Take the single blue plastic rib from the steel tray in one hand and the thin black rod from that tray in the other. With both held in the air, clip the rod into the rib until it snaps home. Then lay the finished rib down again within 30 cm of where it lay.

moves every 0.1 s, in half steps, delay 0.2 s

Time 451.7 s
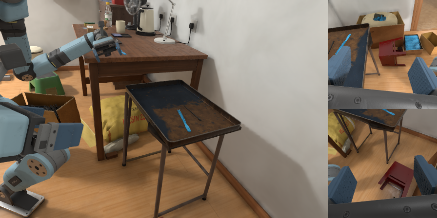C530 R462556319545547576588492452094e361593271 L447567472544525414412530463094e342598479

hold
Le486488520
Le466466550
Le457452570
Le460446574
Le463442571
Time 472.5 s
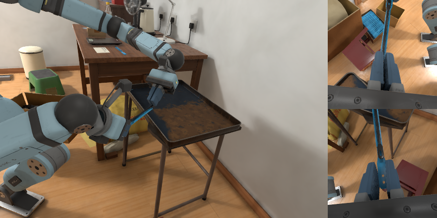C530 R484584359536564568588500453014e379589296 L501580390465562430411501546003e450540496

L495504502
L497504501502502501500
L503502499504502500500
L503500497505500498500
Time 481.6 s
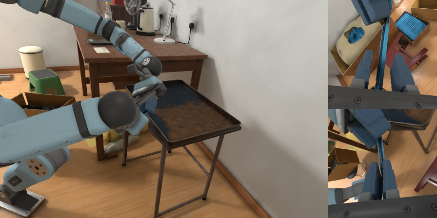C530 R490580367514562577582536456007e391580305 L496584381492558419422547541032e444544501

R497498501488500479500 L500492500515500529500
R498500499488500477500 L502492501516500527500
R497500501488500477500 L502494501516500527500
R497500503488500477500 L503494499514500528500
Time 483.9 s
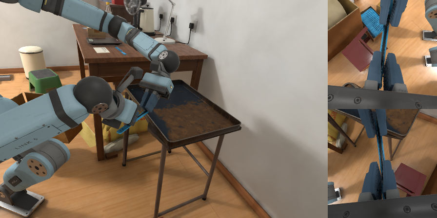C530 R489580367536567565588499453007e387584300 L497581381466567433412502547009e453539492

hold
hold
hold
R494492493
R488478479
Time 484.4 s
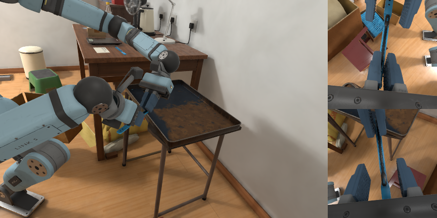C530 R489580367536567565588499453045e387583299 L497581381466567434412502547009e453539492

R480462462 L506502511500498500500
R473448448 L518506532500492500500
R471444447 L532510556500486500500
R475452453e495496463 L543516575500480500500
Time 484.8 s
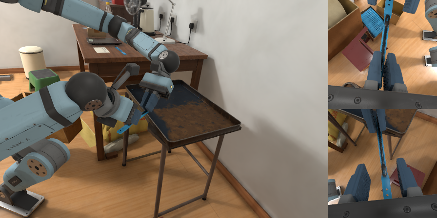C530 R486574361536567565588498453045e385584294 L498581383467567433411502545009e452539494

R483466466e498496471 L550520584499476502500
R489478480 L551526587499476502500
R494488489 L552528588500476500500
L551530585500476500500
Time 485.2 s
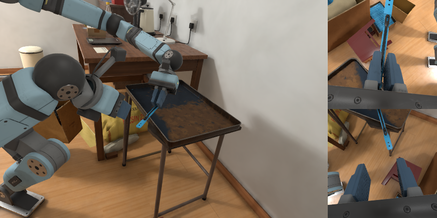C530 R481564352536567565588498453045e384584288 L508585400478566429405501531009e446538503

L552534583500476500500
L550540582500474500500e485498518
L550544582500474500500
L549546580500476500500
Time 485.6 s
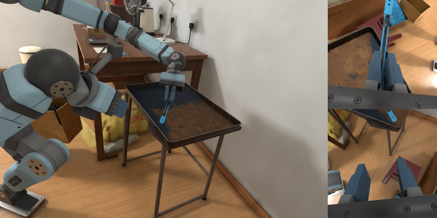C530 R480563351536567565588498453045e384583288 L519592419491566425401501513009e442538508

L547554574500476500500
L545562569501474498500
L536564556501476498500
L524560539500482500500
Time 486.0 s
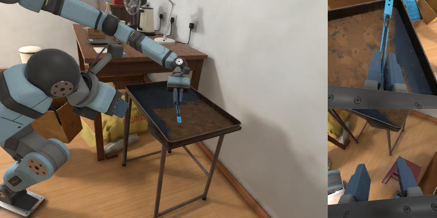C530 R480563351536567565588499453045e384583288 L532605438507566425400501491009e440542508

L512550523500486500500
L504536511502490501500
L501522503502494501500
L500514500
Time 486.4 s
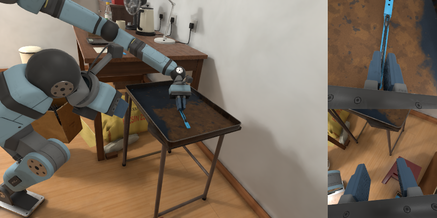C530 R480563351536567565588499453045e384583288 L535616445515566426402501480009e439547505

L500508500
hold
hold
hold
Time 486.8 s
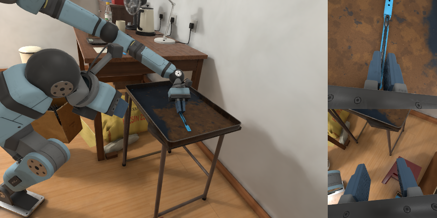C530 R480563351536567565588498453045e384583288 L535618445517566427402501478009e439548505

hold
L500504500500500500536
hold
hold
hold
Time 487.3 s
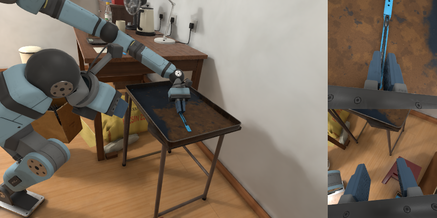C530 R480563351536567565588498453045e384583288 L535618445517566427402501478019e439548505

hold
hold
L498492510e498488510
L493476525e491476524
